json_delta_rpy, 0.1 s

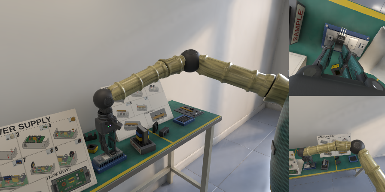R 834 120 58, 0 0 -100, 41 91 0, 23. Base. Camera 359 738 566, 40 -85 -33, -91 -42 -2

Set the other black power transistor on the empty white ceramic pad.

{"arm": {"position": {"x": 0.9, "y": 0.2, "z": 1.2}}}
